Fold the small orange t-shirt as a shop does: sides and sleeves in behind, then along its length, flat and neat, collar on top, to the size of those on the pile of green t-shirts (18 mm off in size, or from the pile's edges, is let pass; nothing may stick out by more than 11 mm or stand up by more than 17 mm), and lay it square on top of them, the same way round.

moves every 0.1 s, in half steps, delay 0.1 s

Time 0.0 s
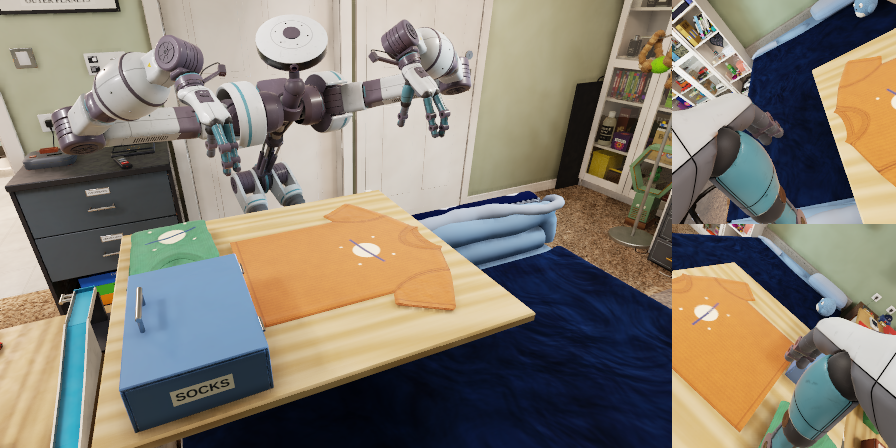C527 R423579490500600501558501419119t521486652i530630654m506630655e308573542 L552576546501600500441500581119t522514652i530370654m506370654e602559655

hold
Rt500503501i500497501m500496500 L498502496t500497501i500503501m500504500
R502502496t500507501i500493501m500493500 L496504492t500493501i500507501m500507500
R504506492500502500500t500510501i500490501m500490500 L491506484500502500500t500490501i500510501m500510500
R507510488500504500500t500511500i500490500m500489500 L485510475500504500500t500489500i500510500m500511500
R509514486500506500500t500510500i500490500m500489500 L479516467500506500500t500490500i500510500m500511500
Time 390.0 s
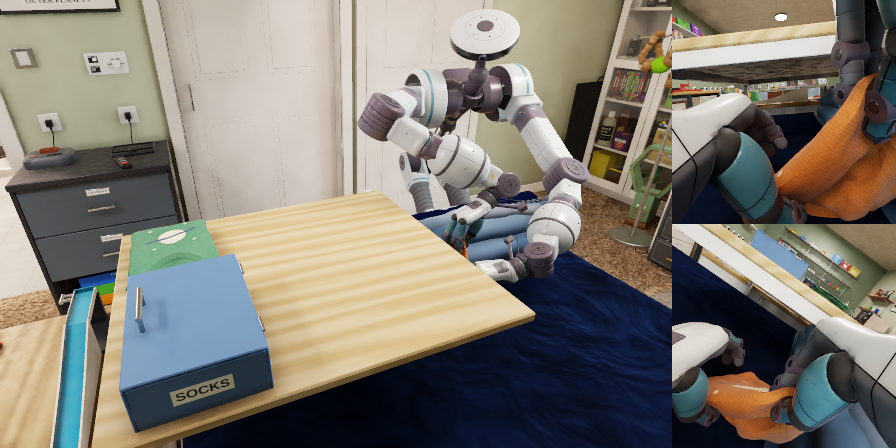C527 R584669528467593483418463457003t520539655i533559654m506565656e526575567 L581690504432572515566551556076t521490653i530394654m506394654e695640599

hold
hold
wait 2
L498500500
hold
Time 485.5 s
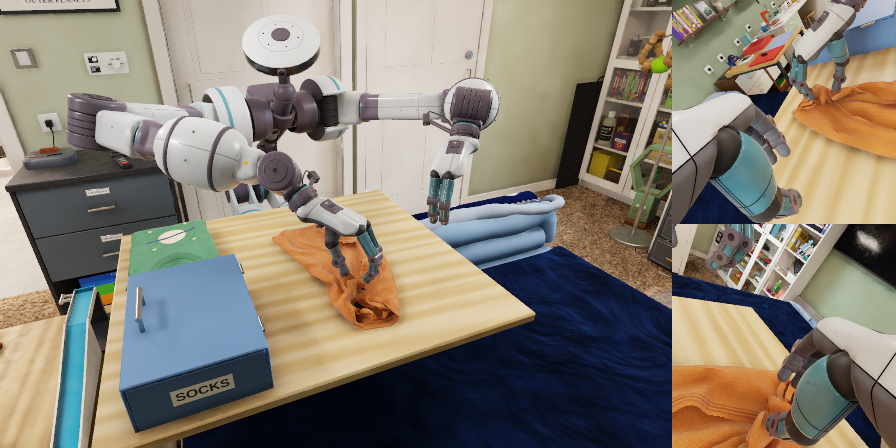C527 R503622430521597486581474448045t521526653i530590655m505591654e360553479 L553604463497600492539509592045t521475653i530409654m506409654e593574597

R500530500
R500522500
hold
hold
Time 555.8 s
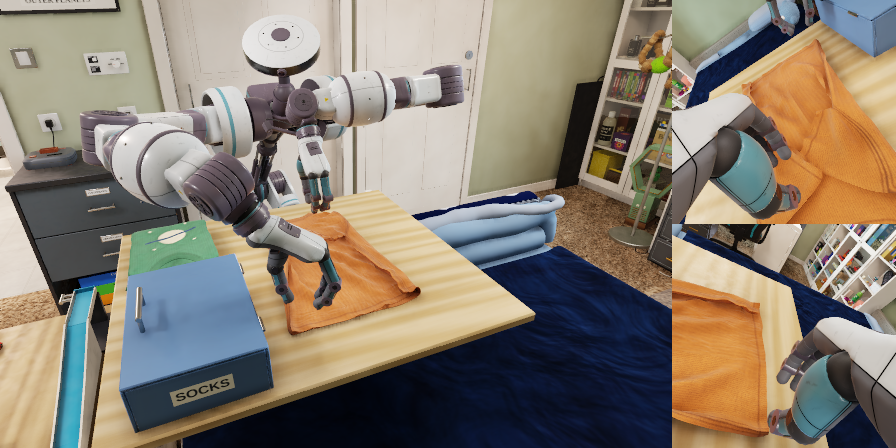C527 R478617404500600501600500495036t521530653i530586654m506586654e367561475 L477615504497600505455494589036t522470653i530414654m506414654e572554570

R486512499498500500500 L496510504500492500500
R482516501 L496516504500490500500
R480518501 L496520504502488500500
R482520501 L496522506502488500500
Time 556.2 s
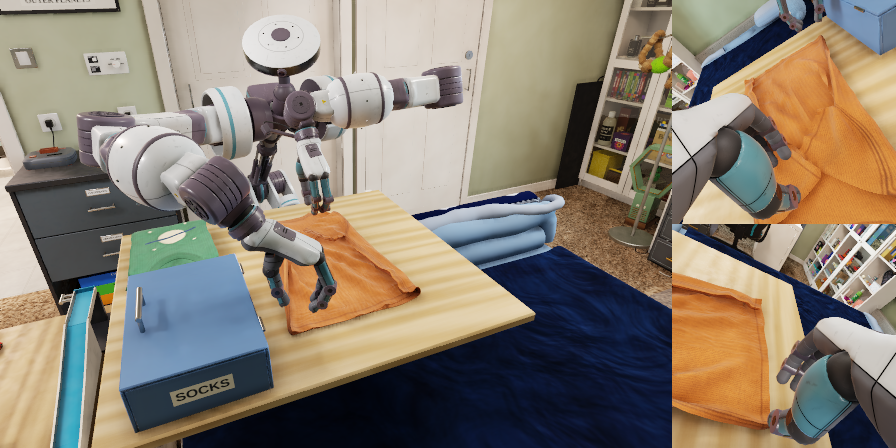C527 R475619404500600500600500495036t521530653i530586654m506586654e365562476 L476617504497600505450495586036t522470653i530414654m506414654e571555569

R484522499500502500500 L498522506502488500500
R488524501 L498522504500488500500
R492524502 L498524502500490500500
R492526500 L498526502502494500500
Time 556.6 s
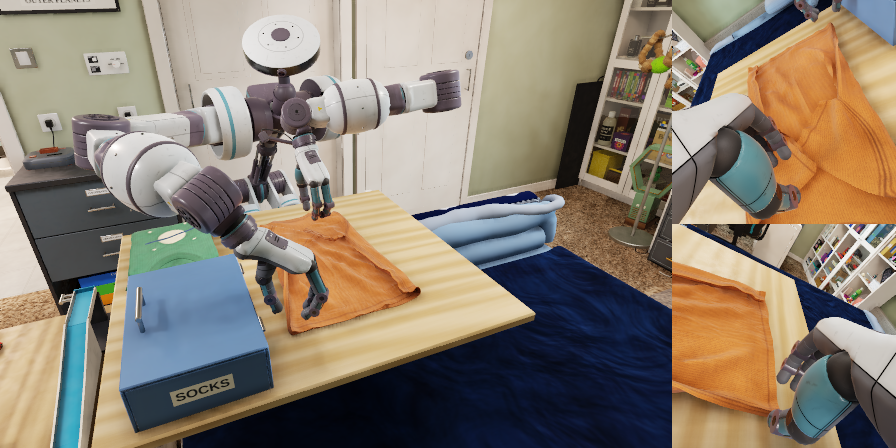C527 R472623404500600500600500494036t521530653i530586654m506586654e361564477 L476622505496600505442493581036t522470653i530414654m506414654e569557566

R492526500 L498528502e494508494
R494526500 L498528502502500502500
R496520500 L498522502
R500512500 L500516502
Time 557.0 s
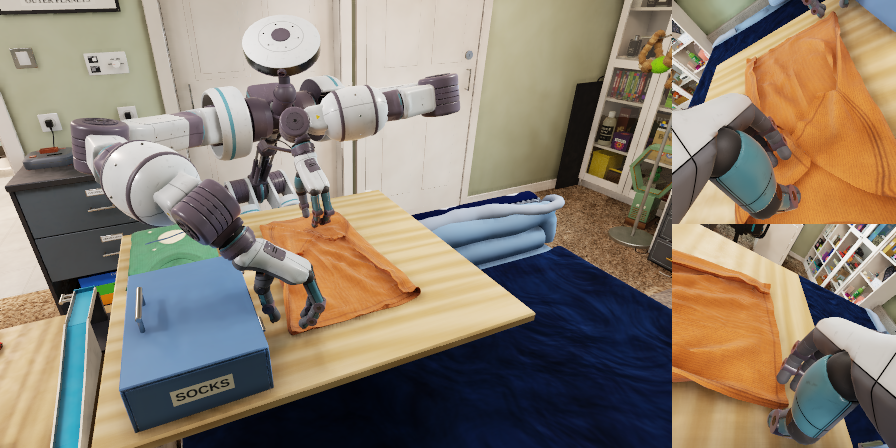C527 R470629404500600500600500494036t521530653i530586654m506586654e360566476 L475628505496600506440492580036t522470653i530414654m506414654e568559564

R500506500
L500502500
hold
hold
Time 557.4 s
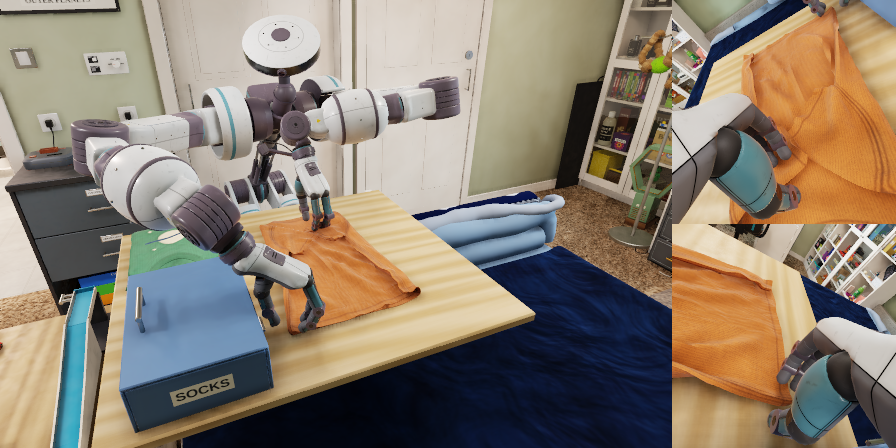C527 R470630404500600500600500494036t521530653i530586654m506586654e360567476 L475630506495600506440492580036t522470653i530414654m506414654e569561564

hold
R502502500 L500502500
hold
R500504500 L500504500
L500504500
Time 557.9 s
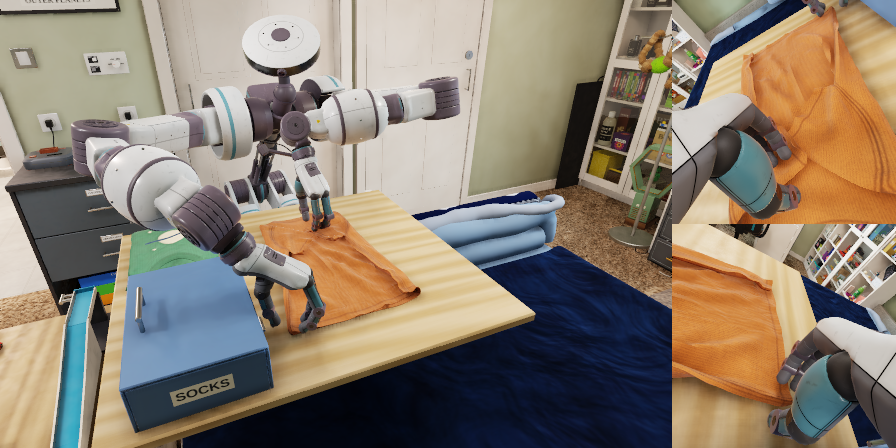C527 R470631404500600500600500494036t521530653i530586654m506586654e360567476 L475630506495600506440492580036t522470653i530414654m506414654e569561564

R500504500 L500504500
R500504500 L500504502
R500504500
R500504500 L500504500
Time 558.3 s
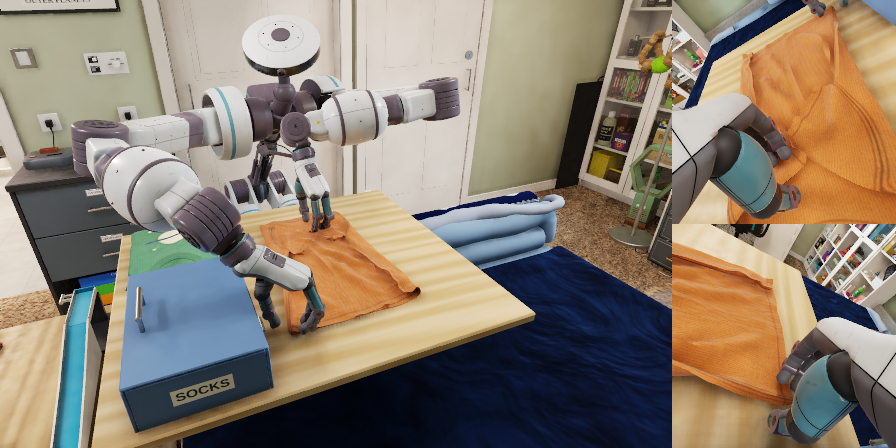C527 R470631404500600500600500494036t521530653i530586654m506586654e360567476 L475631506495600506440492580036t522470653i530414654m506414654e569561564

L500504500502500500500
hold
hold
hold
R500502500 L500504500500498500500m500499501
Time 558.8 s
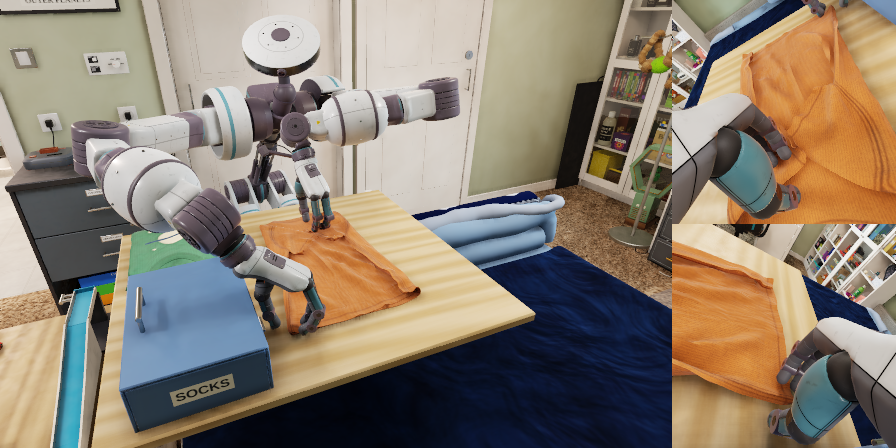C527 R470632404500600500600500494036t521530653i530586654m506586654e360568476 L475631506495600507440492580036t522470653i530414654m506414654e569562564

L500504502498498498500
R500504498 L500504502498500498500i499500501
R500504498 L500502502498500498500
R500506500 L500504500
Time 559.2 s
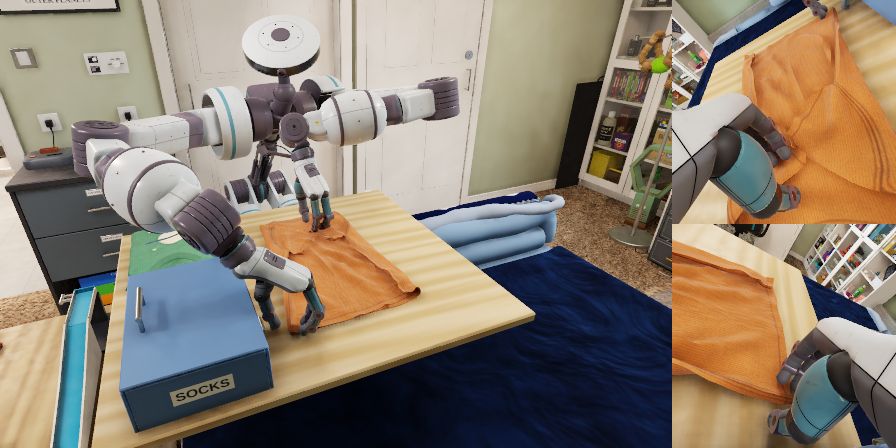C527 R470632404500600500600500494036t521530653i530586654m506586654e360568476 L475631506496600505440494580036t521470653i530414655m506414655e568561563

hold
Ri500501500
Ri500501501
Li501500500
Lm500499500
Li501499499
Ri500502500
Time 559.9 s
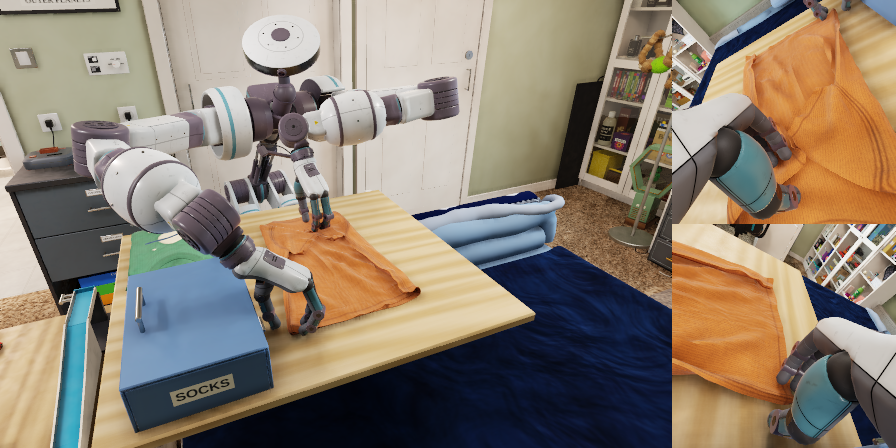C527 R470632404501600500600499494036t521530653i530585655m506586654e360568476 L475631506497600504440495579036t521470653i530414655m506414655e568561563

Rt500501500i500498500m500499500 Lt500497500i500503500m500502500
R502506498t500504500i500495500m500496500 L502502498t500494500m500505500
R504506498 L504502496i500504500
R506506498t500504500i500494500m500496500 L504504494t500495500i500506500m500505500
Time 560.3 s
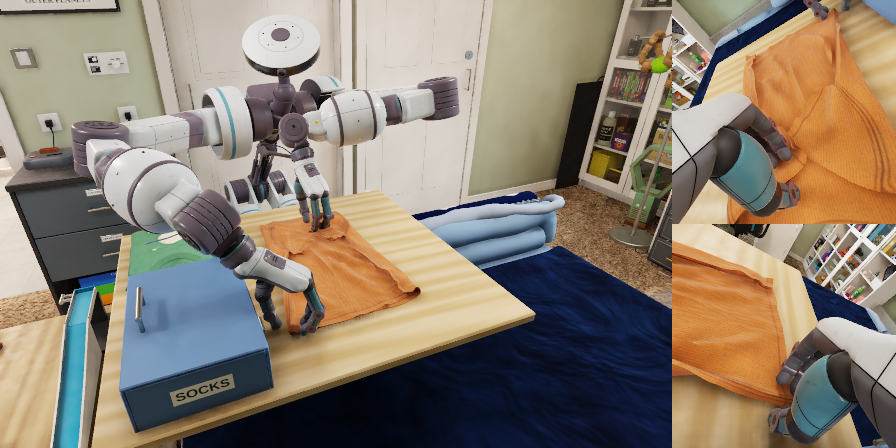C527 R471632404501600500600499494031t521532653i530583655m506584654e360568476 L475631506497600504440495579029t522466653i530416655m506417655e568561563

R506506500t500504500i500494500m500496500 L504504494t500495500i500505500m500505500
R504506500i500494500m500496500 L504502494t500495500i500505500m500505500
R504506498t500503500i500494500m500496500 L502502494t500495500i500506500m500505500
R504506498t500503500i500494500m500496500 L502504494t500495500i500505500m500505500
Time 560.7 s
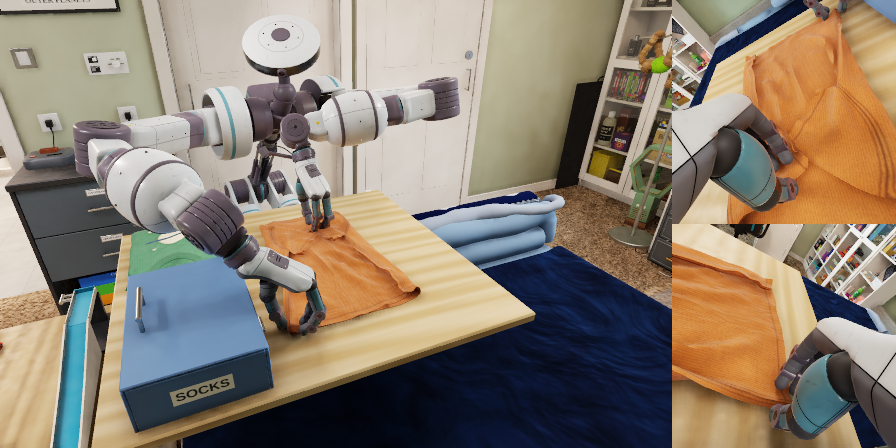C527 R472632404501600500600499494021t522536653i530576655m506579654e361568476 L476631505497600504440494579018t522460654i530422655m506423654e568561564

R506506498t500504500i500494500m500496500 L504504494t500495500i500506500m500505500
R506506498t500504500i500494499m500496500 Lt499495500i500506500m500505500
R506506498t500504500i500494499m500496500 L504504496t499495500i500506500m500505500
R504504500t500504500i500494500m500496500 L504504494t500495500i500506500m500505500
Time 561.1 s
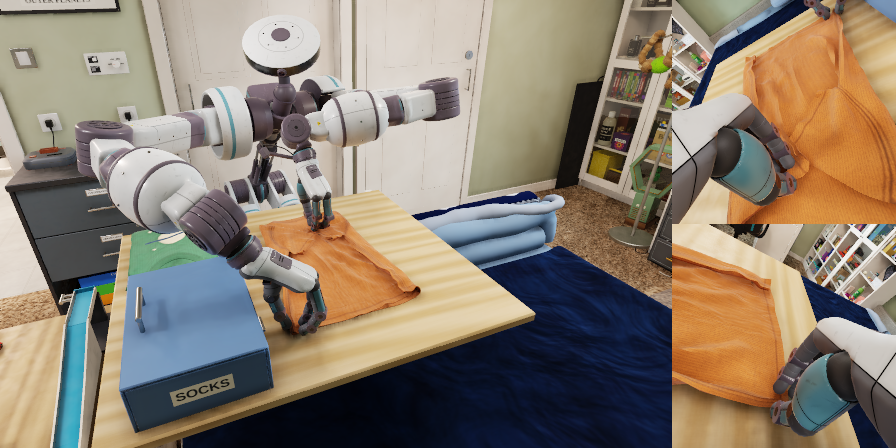C527 R473632404500600500600500494011t522540653i530569655m506574654e363568476 L477631504497600505440494579005t521455654i530429655m506429655e569562564

R504504500t500504500m500496500 L502504494500500500500t500494500i500506500m500505500
R504506500t500504500i500495500m500496500 L502504496t500494500i500506500m500505500
R506506500t499504500i500495499m500496500 L502504496t500493499i500506499m500505500
Rt499505500m500496500 Lt500496499m500506500
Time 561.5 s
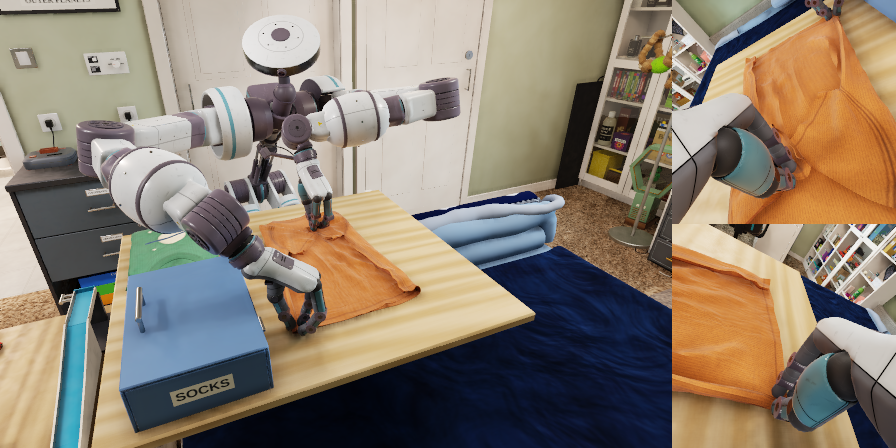C527 R474632404500600500600500494001t522544653i530563655m506569654e363568475 L477631503497600504440495579000t521452655i530435656m506434655e569562564

Rm500496500 Lt501490497i499507498m500503499
Rt500507499m500496500 Lt502478493i499514495m500506497
Rt500503499m500495500 Lt504468488i498520492m501508495
Rt500504499i500499500m499500500 Lt504466486i498521491m501509495
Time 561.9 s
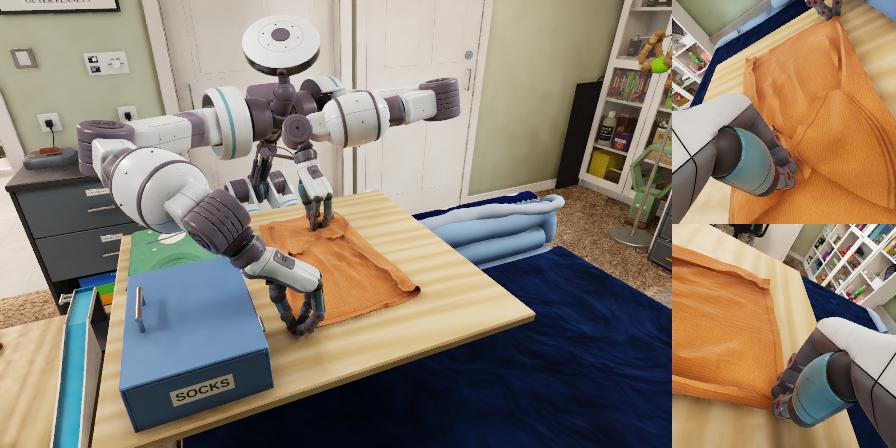C527 R474632404500600500600500494000t521546654i530563655m506564654e364568475 L477631503497600504440495579000t521449654i531439654m505436655e569562564

R500504500t501514496i499492497m500498498 Lm501510494
Rt503525491i499485494m501495496 L500504498i495516492
Rt504531487i499480491m501492495 Li496517492m501510495
hold
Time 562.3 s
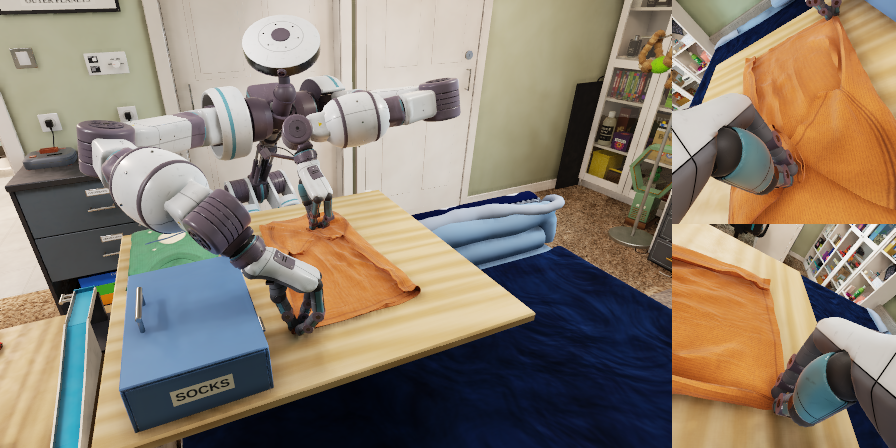C527 R474632404500600500600500494000t521548653i530561655m506563653e364568475 L477631503497600504440495579000t519447654i530439654m505436654e569562564

Li499520491
Rm501493497
hold
R502498498 L502500500
R506494500 L502496502
R510486502 L504490502
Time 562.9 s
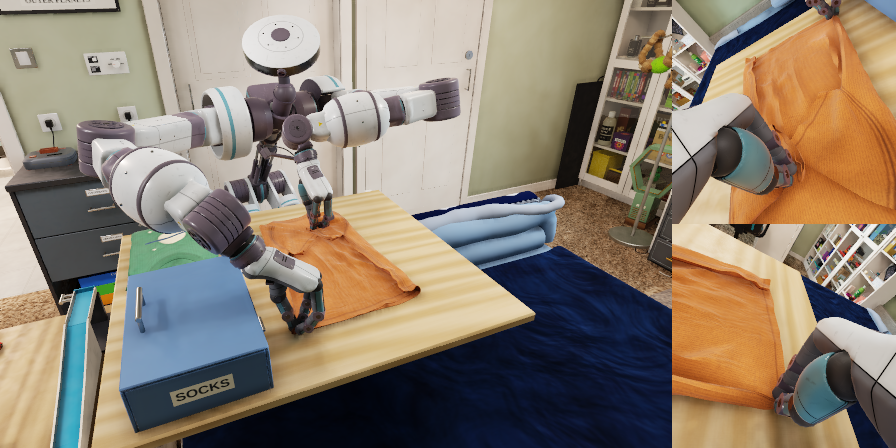C527 R475632404500600500600500494000t519549653i528561654m507563653e364567475 L478631503497600504440495579000t519447654i530438655m506436655e569562564

R510480504 L506486504
R510476504 L506484504
R510478504 L506482504
R512478505 L506482502
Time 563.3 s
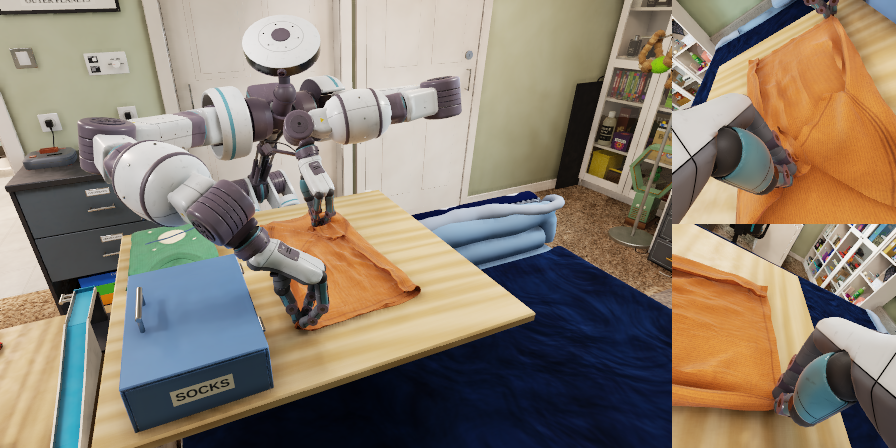C527 R477628405500600500600500494000t519549653i528561654m507563653e365566475 L479628504497600504440494580000t519447654i530438655m506436655e570561565

R512478505 L506484504
R510480504 L506488504500502500500
R508486502 L504490502
R504494502 L502494502500500500500
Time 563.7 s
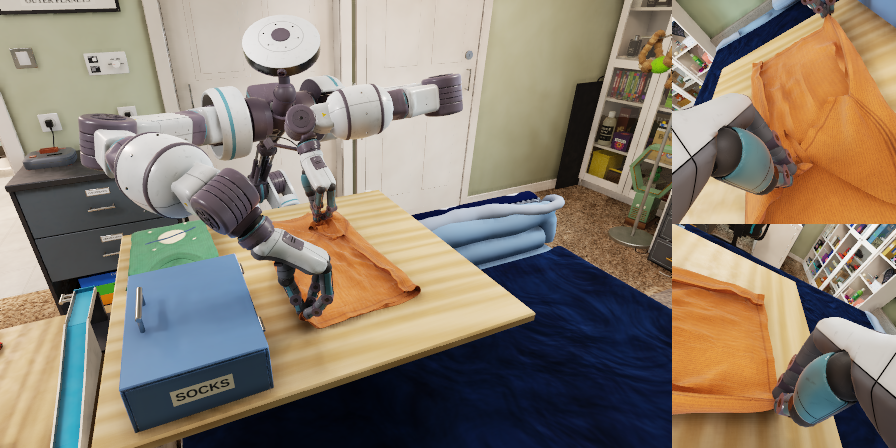C527 R479624406500600500600500494000t519549653i528561654m507563653e366563475 L480625504497600504440495580000t519447654i530438655m506436655e571559567

R502498500500498500500
hold
R500500500500500500500
hold
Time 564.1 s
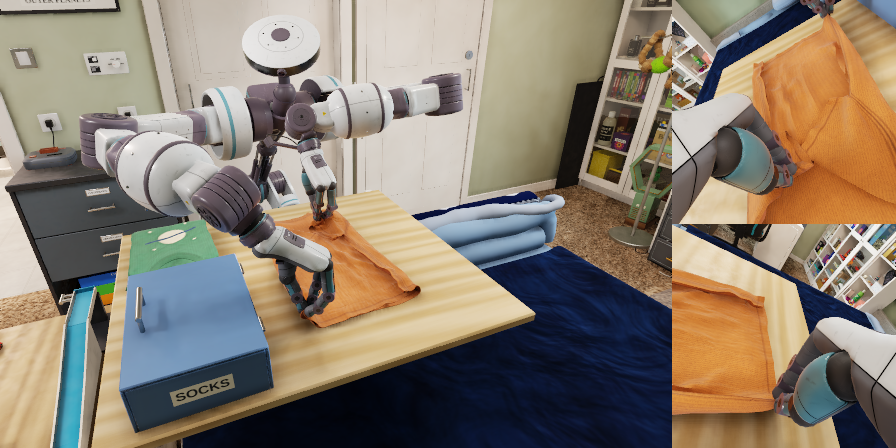C527 R479623406500600500600500495000t519549653i528561654m507563653e367563475 L480624505497600504440495580000t519447654i530438655m506436655e571559568

hold
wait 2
R502498500 L504496500500502500500
R506496502 L506490502500504500500
R512492505 L512480505500506500500e515484521
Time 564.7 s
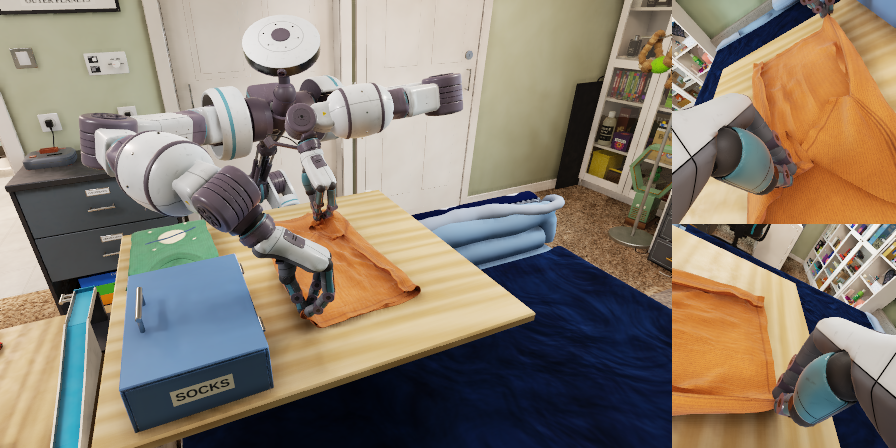C527 R479623406500600500600500495000t519549653i528561654m507563653e366563475 L480624505497600504440495580000t519447654i530438655m506436655e572559568

R518488507 L518474507500510500500
R522486509 L524470509500512500500
R524488509 L526470511500512500500
R524492509 L528472511500514500500
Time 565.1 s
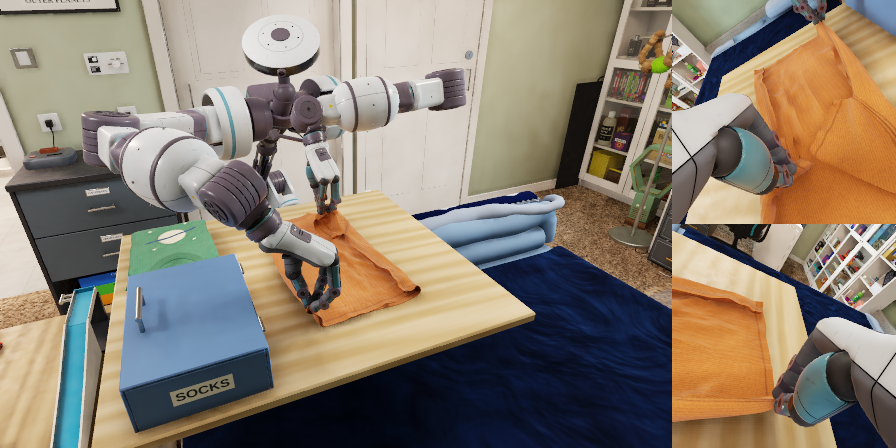C527 R483621407500600500600500495000t519549653i528561654m507563653e368562475 L484619506497600505446495584000t519447654i530438655m506436655e575556573

R524496511 L528476511500514500500
R526500511 L532482511498514502500
R528502511 L534486512498516504500e536502556
R528506511 L535490514500518504500e535506558
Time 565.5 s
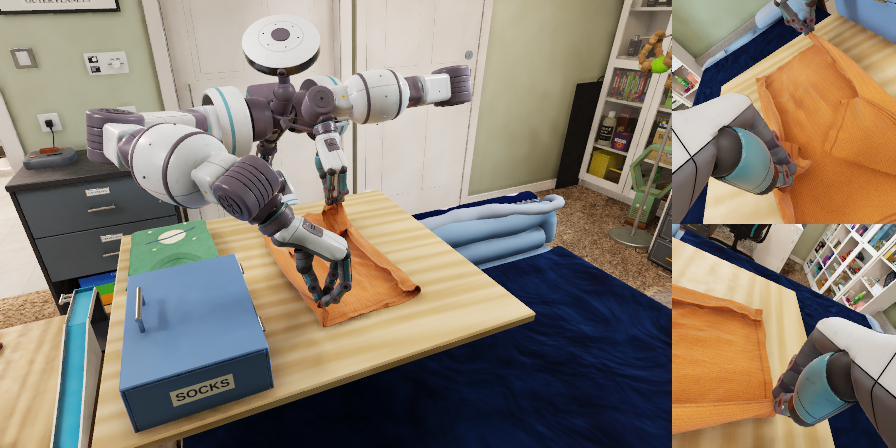C527 R488620409500600500600500495000t519549653i528561654m507563653e371560475 L489614508498600504455495589000t519447654i530439655m506436655e582556582

R528510511 L535490514500518504500
R526512511 L535492514498518504500
R524512511 L538494512498518504500
R522514509 L538496512498516504500
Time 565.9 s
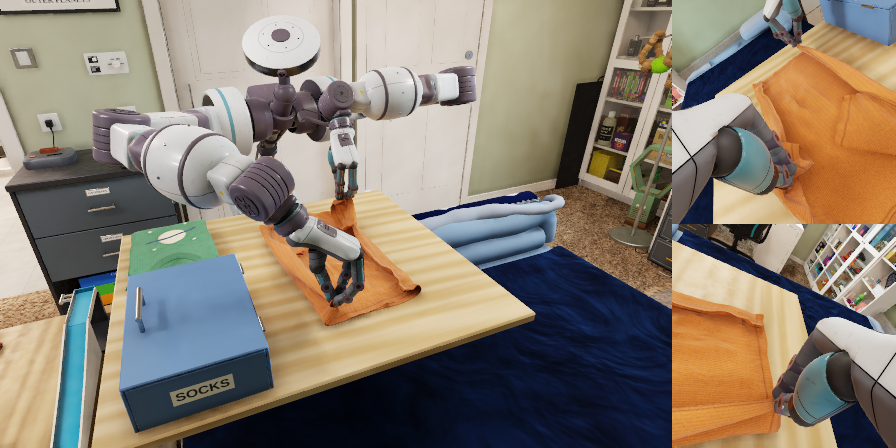C527 R493622412500600500600500495000t519549653i528561654m507563653e375561474 L497612511496600504467495594000t519448654i530439655m506436655e590558595

R522514509 L538498512498516506500
R520518509 L538504512500516506500
R518520509 L536510512500514506500e523520557
R514522507 L532514509500512506500
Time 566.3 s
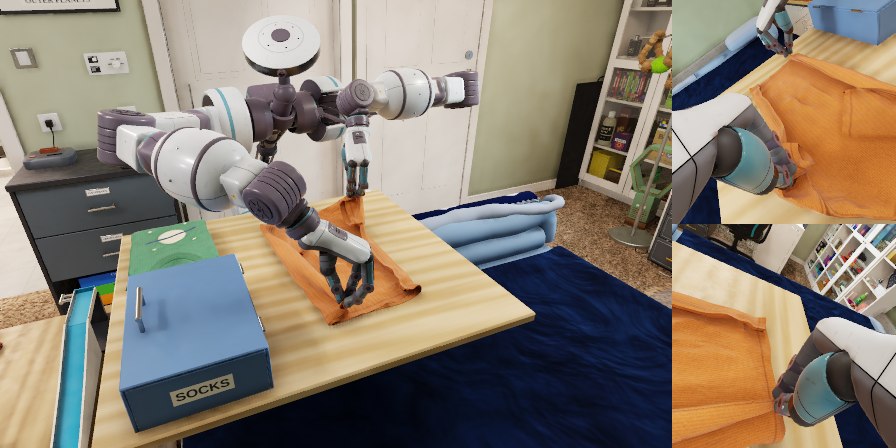C527 R498625414500600500600500495000t519549653i528561654m507563653e378561473 L505612514493600504479495598000t519448654i529439654m506436655e596564607

R512520507 L528514507498510506500
R508516504 L522512505498508504500
R506508502 L514508505500506502500
L506504502
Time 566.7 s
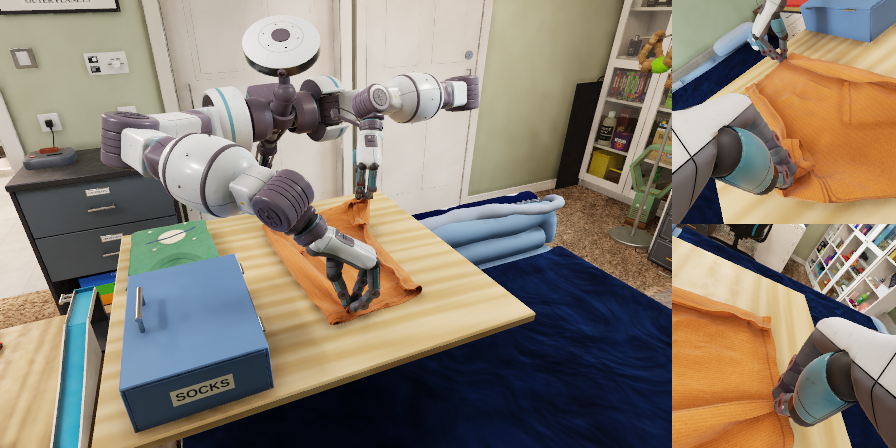C527 R500629415500600500600500495000t519549653i528561654m507563653e379562473 L510615515489599503487495599000t519448654i529439654m506436655e600568616

hold
hold
R500500500
hold
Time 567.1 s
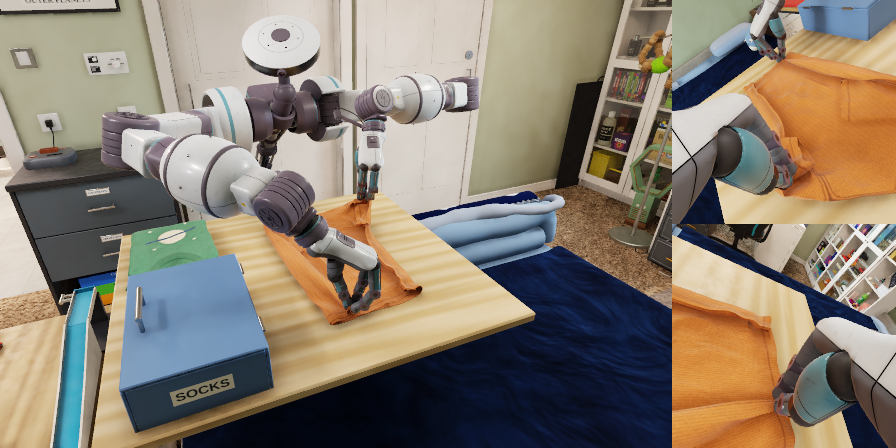C527 R501629415500600500600500495000t519549653i528561654m507563653e380562473 L511615516489599504488495599000t519448654i529439654m506436655e600569617

R504502502
R506502502500502502500
R510504504500502504500
R514502505500500506500
R516504507502500506500
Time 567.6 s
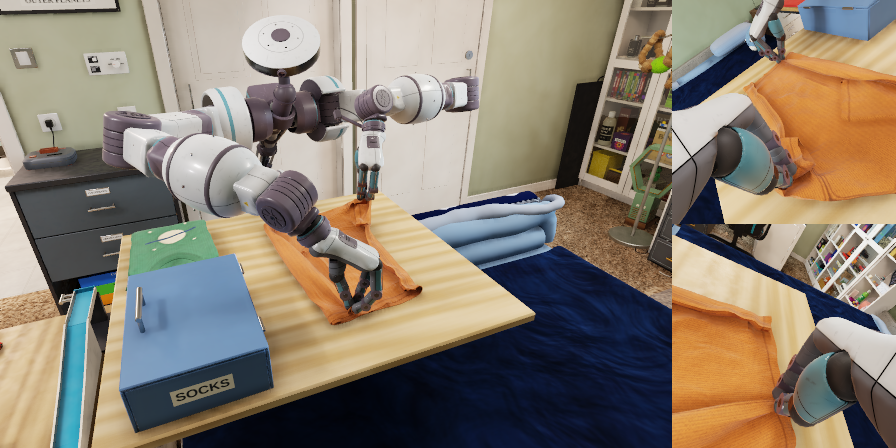C527 R502629416498600500600501494000t519549653i528561654m507563653e381562473 L511615516489599504488495599000t519448654i529439654m506436655e600569617

R514504507502500506500
R510504504500500506500
R508502502
R506502502500500502500
